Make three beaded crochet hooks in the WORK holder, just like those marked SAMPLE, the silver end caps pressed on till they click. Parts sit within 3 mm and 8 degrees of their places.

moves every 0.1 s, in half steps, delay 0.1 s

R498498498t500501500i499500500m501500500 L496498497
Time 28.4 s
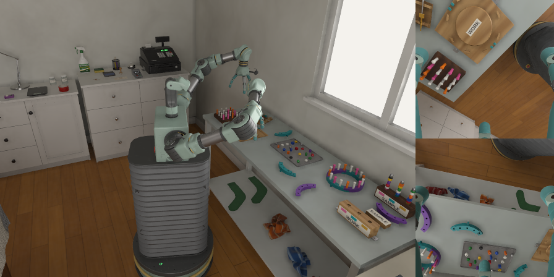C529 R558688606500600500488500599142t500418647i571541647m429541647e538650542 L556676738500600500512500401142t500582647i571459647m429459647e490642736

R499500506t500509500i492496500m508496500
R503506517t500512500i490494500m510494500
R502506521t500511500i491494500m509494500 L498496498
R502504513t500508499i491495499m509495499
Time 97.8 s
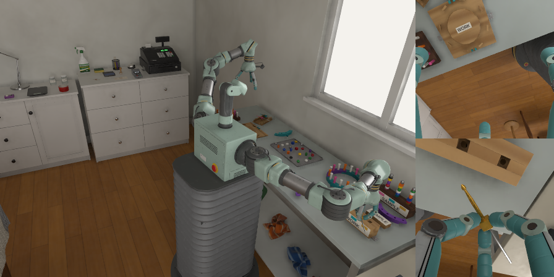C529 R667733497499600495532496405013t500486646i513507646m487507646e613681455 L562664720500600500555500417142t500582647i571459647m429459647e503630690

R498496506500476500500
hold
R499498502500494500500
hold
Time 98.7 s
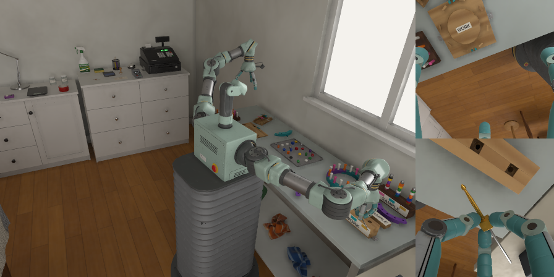C529 R668733498499600495545496411013t500486646i513507646m487507646e614681458 L561664720500600500555500417142t500582647i571459647m429459647e502630690

B510533529
B513545540
B515553547
B516558551
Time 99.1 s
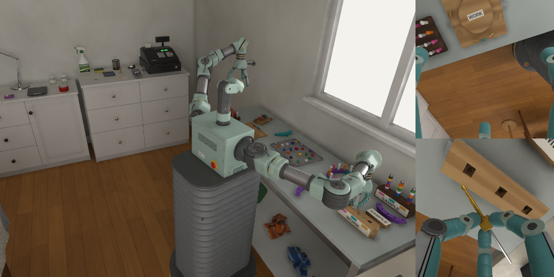C529 R669733522500600496551496414013t500486646i513507646m487507646e618680477 L546664735500600500562500421142t500582647i571459647m429459647e489630701

B517558552
B516555549
B513548544
B511539535
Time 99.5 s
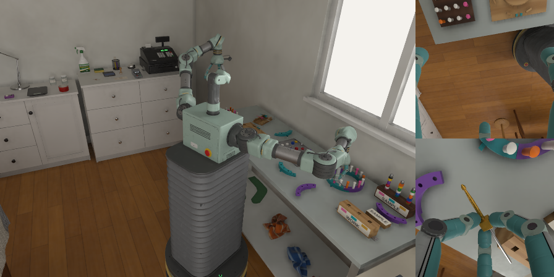C529 R664732571501600495564495423013t500486646i513507646m487507646e621681517 L510665763500600499573499432142t500582647i571459647m429459647e460630719

B508527525
B504514512
B504507507
B509512513
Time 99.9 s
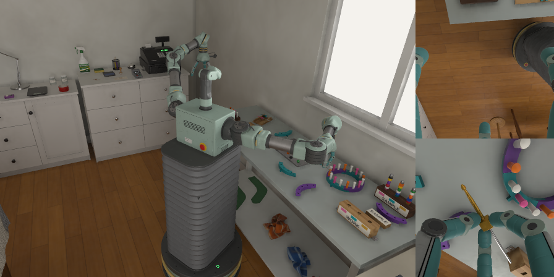C529 R659732596501600495570495428013t500486646i513507646m487507646e621681539 L490665775501600499578499438142t500582647i571459647m429459647e443629727

B517523526
B525535537
B531544545
B535549550
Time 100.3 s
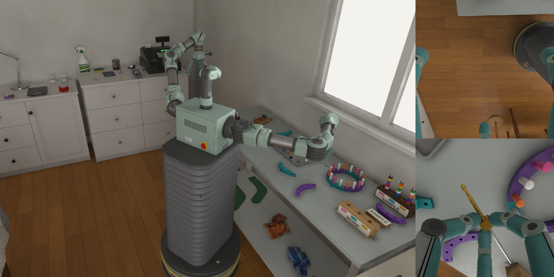C529 R658734615501600496574497433013t500486646i513507646m487507646e623680558 L478663781499600501582501443142t500582647i571459647m429459647e434630734

B535551552
B533549551
Rt500504498m504498499 B529543546
B524534537
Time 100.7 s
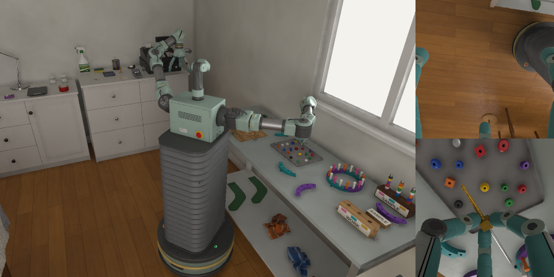C529 R644733673502600495585495447013t500486646i513507646m487507646e620681612 L438665807500600499591500458142t500582647i571459647m429459647e401630750

B518525527
B510514515
B506506508
B511507511
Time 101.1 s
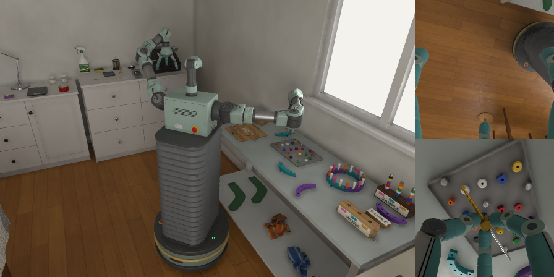C529 R636732694503600495588495453013t500486646i513507646m487507647e617681628 L421665814501600499593499464142t500582647i571459647m429459647e391629753

B521515523
B532525535
B541532544
B547537550
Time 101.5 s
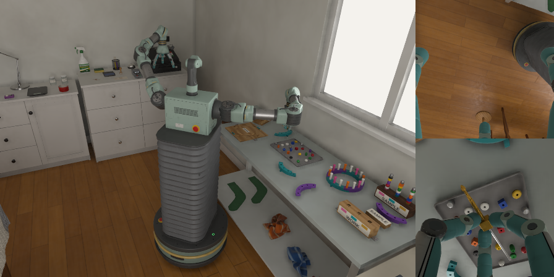C529 R633733710502600497591497458013t500486646i513507646m487508647e616680647 L412662816499600501595501470142t500582647i571459647m429459647e384630758

B548539552
B547538551
B542534547
B535528540
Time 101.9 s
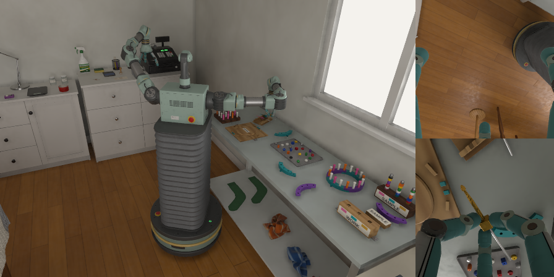C529 R613733762503600496596495473013t500486646i513507646m487508647e608681693 L377665833500600499599500485142t500582647i571459647m429459647e361630767

Ri497497498m505497497 B526520530
B516512517
hold
hold
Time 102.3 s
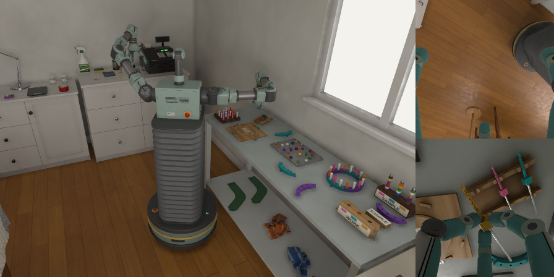C529 R598732788504600496598495482013t500486646i513507646m488507646e600681719 L356665837501600500600499494142t500582647i571459647m429459647e346630770

hold
hold
hold
hold
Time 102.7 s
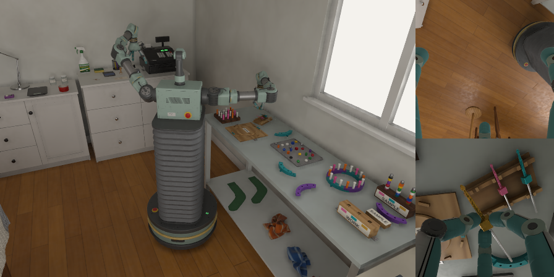C529 R599733786503600497598496482013t500486646i513507646m488507646e600681719 L358663835500600500600500494142t500582647i571459647m429459647e347630771

hold
hold
hold
hold
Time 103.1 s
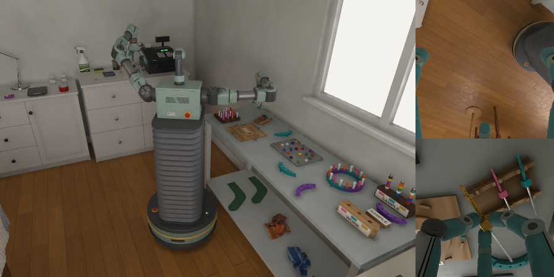C529 R599733788504600496598496482013t500486646i513507646m488507646e600681719 L358664837500600500600500494142t500582647i571459647m429459647e347630771

hold
hold
R498510494
R500524490502502502500
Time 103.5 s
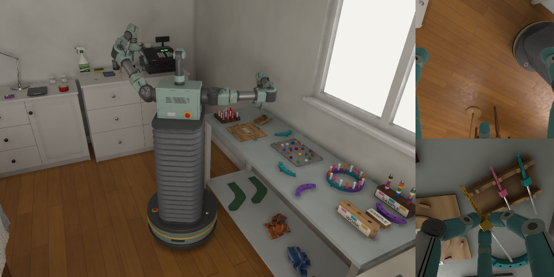C529 R599733787504600497598496482013t500486646i513507646m488507646e600681719 L358664836500600500600500494142t500582647i571459647m429459647e347630771

R502544482504504504500
R504558478506506506500i496498498m504497498
R502560476506506506500
R502556478506504506500
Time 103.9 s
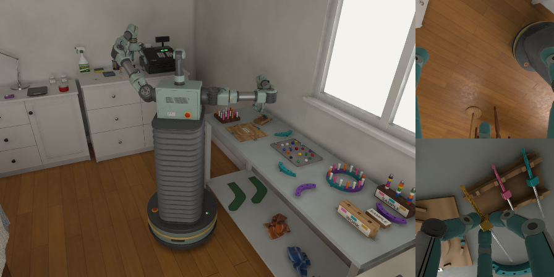C529 R599740785502600498598498480013t500486646i513507646m488507646e600682716 L358664836500600500600500494142t500582647i571459647m429459647e347630771

R500542484506502504500
R500528488504502504500
R500512494
hold
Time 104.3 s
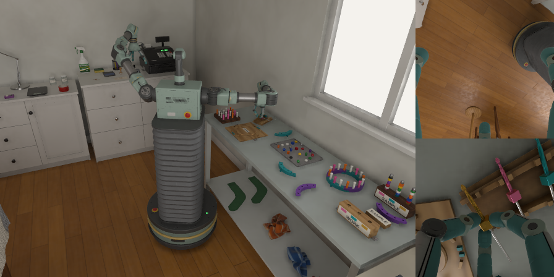C529 R600749782499600501598502478013t500486646i513508646m487507646e600684711 L358664836500600500600500494142t500582647i571459647m429459647e347630771

R498498498
hold
hold
R500506496498498498500
R500514496498496496500
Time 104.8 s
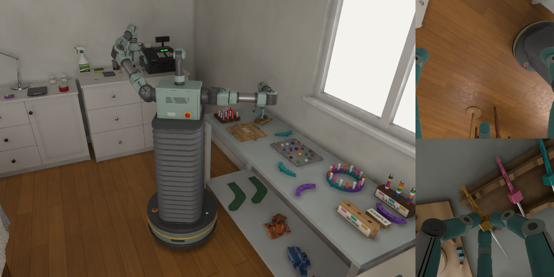C529 R600749782498600502597502477013t500486646i513508646m487507646e600684711 L358664836500600500600500494142t500582647i571459647m429459647e347630771

R500520496
R498520498
R498516498
R498514498
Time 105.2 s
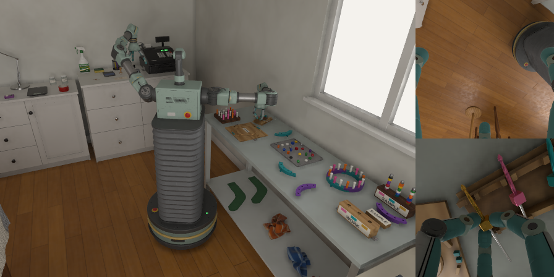C529 R600753782500600500598500479013t500486646i513508646m487507646e600684712 L358664836500600500600500494142t500582647i571459647m429459647e347630771

hold
hold
hold
hold
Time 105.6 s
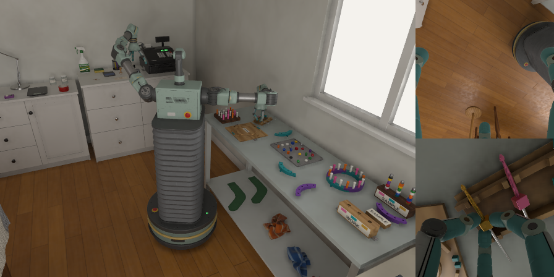C529 R600755782500600500598501479013t500486646i513508646m487507646e600684712 L358664836500600500600500494142t500582647i571459647m429459647e347630771

Rt500502499i498499499m502498499
Rt500499500i499500500m501500500
Rt500498500i501501500m499501500
Rt500498500i502501500m498501500
hold
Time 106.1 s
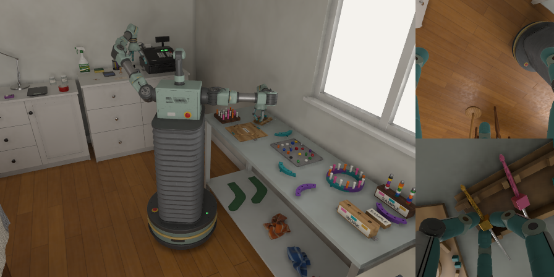C529 R600755782500600501598501479017t500484646i514508646m486508646e600684712 L358664836500600500600500494142t500582647i571459647m429459647e347630771

hold
R500488498t500499500m498501500
R500472498t500498500
R500448498500502500500i501501500
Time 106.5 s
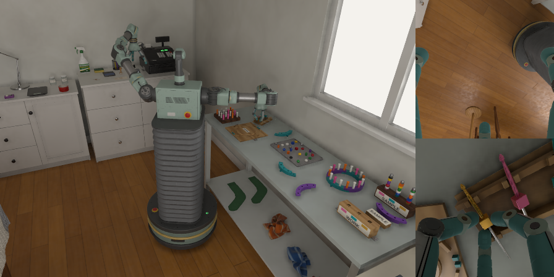C529 R600754782500600500598501479019t500483646i515509646m485509646e600684712 L358664836500600500600500494142t500582647i571459647m429459647e347630771

R502426494500504500500
R502426490500514500500
R504446488500528498500t500500501i501500501
R504468488500538498500
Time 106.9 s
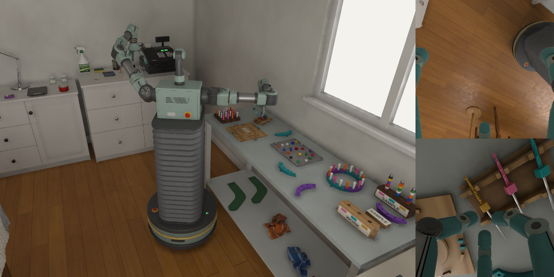C529 R600743781500600501597501474022t500481646i516510646m484509646e600684710 L358664836500600500600500494142t500582647i571459647m429459647e347630771

R504480488500544500500
R506484488500544500500
R506486486500546500500
R506488486500546500500
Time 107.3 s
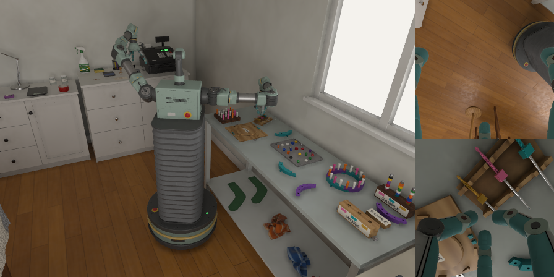C529 R602740779500600501587500450022t500481647i517510647m484509646e600684708 L358664836500600500600500494142t500582647i571459647m429459647e347630771

R506490484500546500500
R506490484500544500500
R508490484500544500500
R506490484500544500500
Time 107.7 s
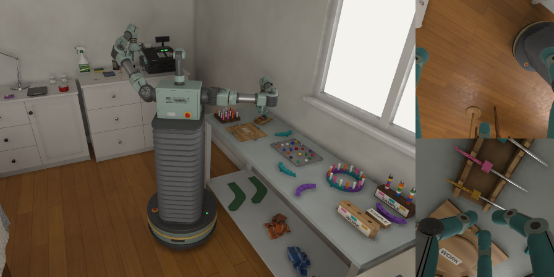C529 R603738777500600501570500428022t500481647i517509647m484509646e600684706 L358664836500600500600500494142t500582647i571459647m429459647e347630771

R506494486500544500500e500508496 Le504500504
R506498486500544500500
R506502488500546500500
R504514488498542500500
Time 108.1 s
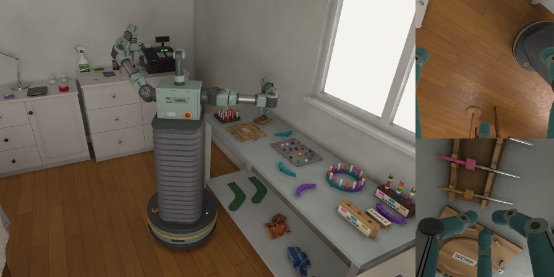C529 R604738775500600500548500412022t500481647i517509647m484509646e600685704 L358664836500600500600500494142t500582647i571459647m429459647e347630771

R504528488500534498500
R504540488500522498500
R502544490
R500534494
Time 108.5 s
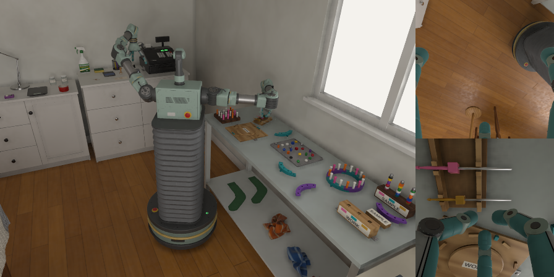C529 R606744773501600500529500404022t500481647i517509647m484509646e599686702 L358664836500600500600500494142t500582647i571459647m429459647e347630771

hold
R498504498
hold
hold
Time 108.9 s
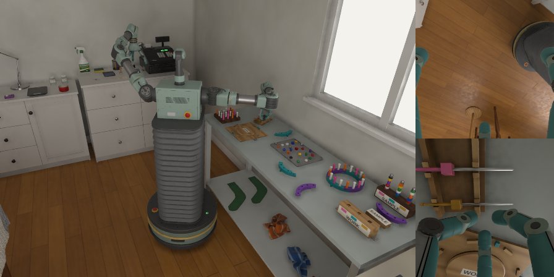C529 R606747773501600500529500404022t500481647i517509647m484509646e599686702 L358664836500600500600500494142t500582647i571459647m429459647e347630771

hold
R512502494
R526510492500500502500
R540518488
R544524486
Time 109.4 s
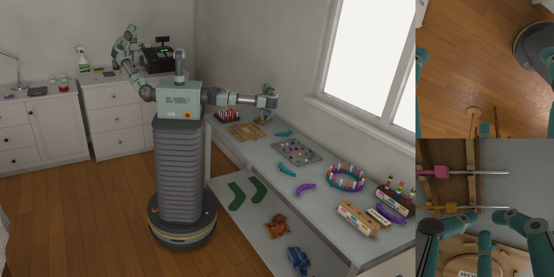C529 R608749772500600500529500404022t500481647i517509647m484509646e599686702 L358664836500600500600500494142t500582647i571459647m429459647e347630771

R534532488500498500500
R520536492
R506534496
R500526498
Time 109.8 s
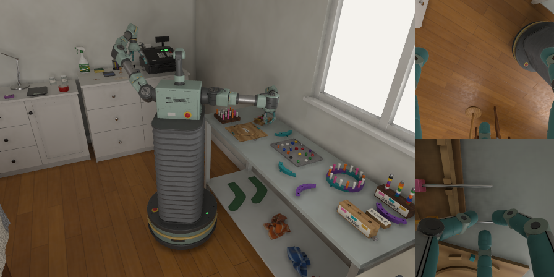C529 R614755770500600500530500405022t500481647i517509647m484509646e599686702 L358664836500600500600500494142t500582647i571459647m429459647e347630771

R498514498
R498504500
hold
hold
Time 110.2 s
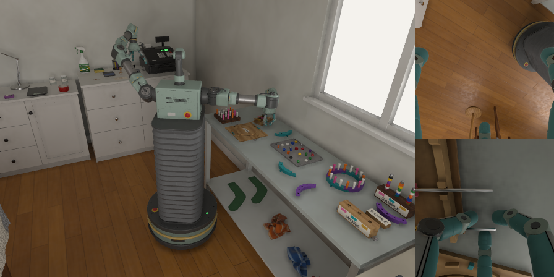C529 R614758770500600500530500405022t500481647i517509647m484509646e599686702 L358664836500600500600500494142t500582647i571459647m429459647e347630771

hold
Ri497499500m503499500
hold
Ri497499500
Ri498498500m502498500
Ri498498500m502498500
Ri498498500m502498500
Ri497499500m503499500
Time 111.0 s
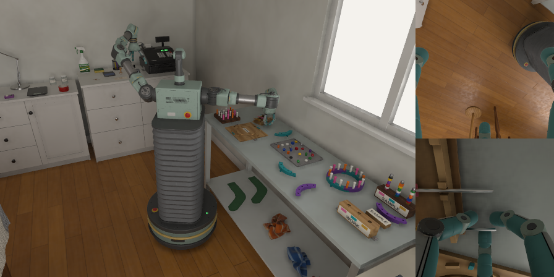C529 R614758770500600500530500405016t500481647i513507647m487507647e599686702 L358664836500600500600500494142t500582647i571459647m429459647e347630771

Ri497499500m503499500
Ri497499500m503499500
Ri497498500m502498500
Ri497498500m502498500
Rm502498500
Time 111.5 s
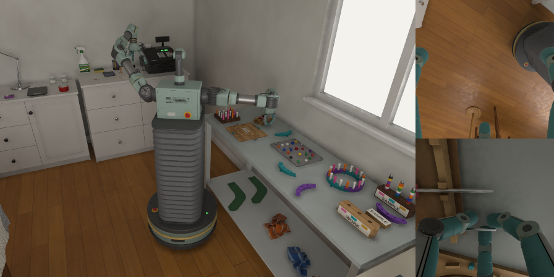C529 R614758770500600500530500405011t500481647i510506647m491506647e599686702 L358664836500600500600500494142t500582647i571459647m429459647e347630771

Rm502499500
hold
R498494498
R496482500
R492468502e498506504
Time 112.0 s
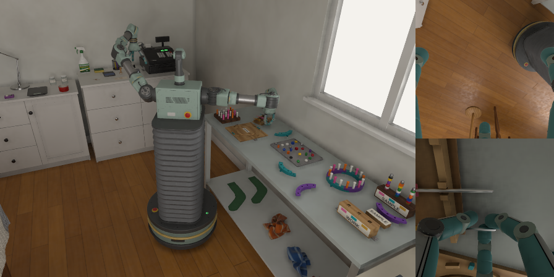C529 R614758770500600500530500405008t500481647i508504647m492504647e599686702 L358664836500600500600500494142t500582647i571459647m429459647e347630771

R484456510
R474450518
R468450524
R466450528
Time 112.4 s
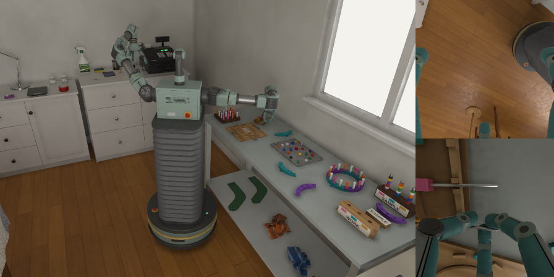C529 R612752772500600500530500405008t500481647i508504647m493504647e599687703 L358664836500600500600500494142t500582647i571459647m429459647e347630771

R464450530
R466450528
R466452528
R464454530
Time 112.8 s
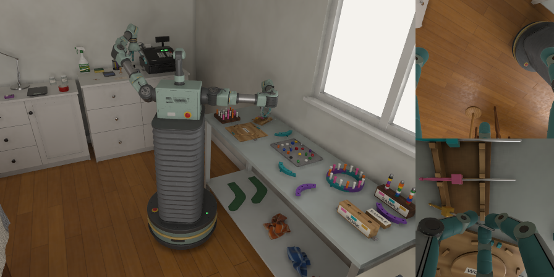C529 R606742778500600500530500405008t500481647i508504647m493504647e600684708 L358664836500600500600500494142t500582647i571459647m429459647e347630771

R462456530
R464460530
R470468526
R476476520
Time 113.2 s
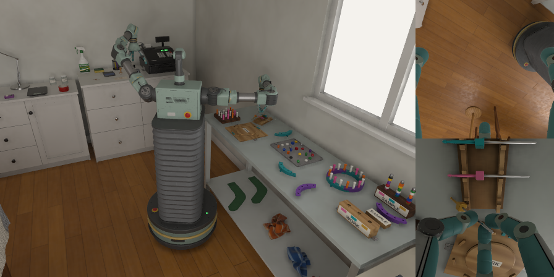C529 R600736783500600500530500405008t500481647i508504647m493504647e600683713 L358664836500600500600500494142t500582647i571459647m429459647e347630771

R486486510
hold
hold
hold
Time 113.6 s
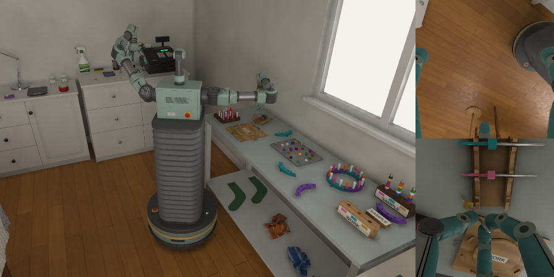C529 R597733786500600500530500405008t500481647i508504647m493504647e600682716 L358664836500600500600500494142t500582647i571459647m429459647e347630771

Rt500503500i498499498m502499498
hold
Rt500503501m502499499
Rt500503501
Rt500504500
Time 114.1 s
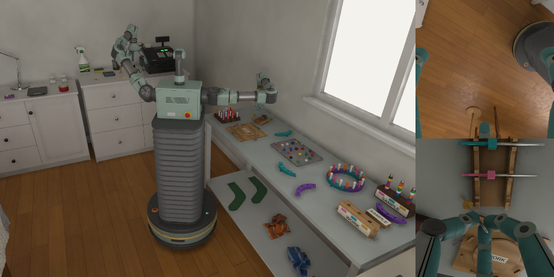C529 R597733786500600500530500405003t500484648i506503645m494503645e600682716 L358664836500600500600500494142t500582647i571459647m429459647e347630771

Rt500505499
Rt500506499i499499500
Rt500506499i498498500m501499499
Rt500506498i497497499
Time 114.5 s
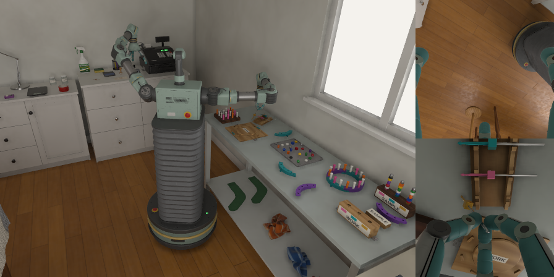C529 R597733786500600500530500405002t500488648i506504646m494504646e600682716 L358664836500600500600500494142t500582647i571459647m429459647e347630771

Rt500508497i497496498m500498499
Rt500510495i497496497m501496498
Rt500510495m502495498
hold
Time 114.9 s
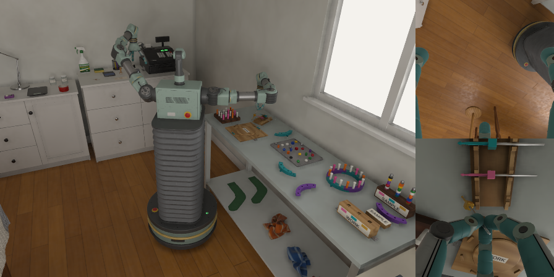C529 R597733786500600500530500405001t500491647i506504646m493505646e600682716 L358664836500600500600500494142t500582647i571459647m429459647e347630771

R496496500
R486490508
R476480518
R470456524
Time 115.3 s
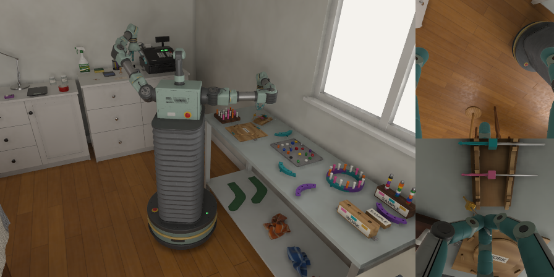C529 R597733786500600500530500405000t500492646i507502646m492505647e600681716 L358664836500600500600500494142t500582647i571459647m429459647e347630771

R474432524
R486406520500502500500
R500398514500506500500t500502499i498502500
R514412512496518496500i498503500
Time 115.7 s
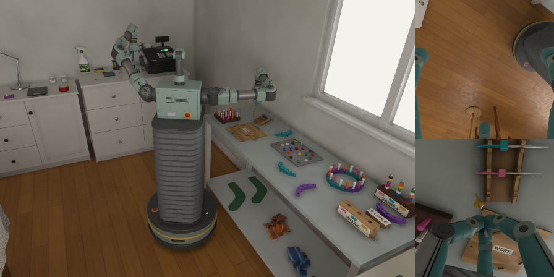C529 R593721791500600500529500404000t500493646i506502645m492505647e599677723 L358664836500600500600500494142t500582647i571459647m429459647e347630771

R522440512494530494500t500503498i497503500
R530462516492540490500t500505497i496502499
R534472516490542490500t500506496i496500498m503496498
R538474518490542490500t500508496i497496498e486462542
